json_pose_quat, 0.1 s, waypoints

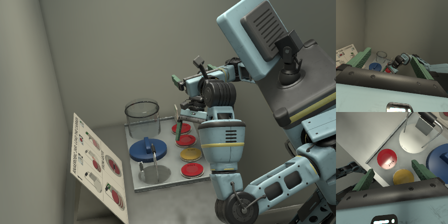R 437 -228 121, 28 42 -86, 86 -50 4, 104. L 426 19 512, 26 -96 -7, -96 -27 7, 110. Base. Camera 526 1376 1098, -1 -89 -46, -99 6 -10
{"right": {"position": [0.437, -0.228, 0.121], "rotation": [0.113, -0.835, -0.485, -0.235], "gripper": 0.104}, "left": {"position": [0.426, 0.019, 0.512], "rotation": [0.433, 0.596, -0.424, 0.527], "gripper": 0.110}, "base": [0.000, 0.000, 0.000]}

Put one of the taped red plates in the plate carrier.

{"right": {"position": [0.441, -0.191, 0.086], "rotation": [0.115, -0.833, -0.489, -0.234]}}
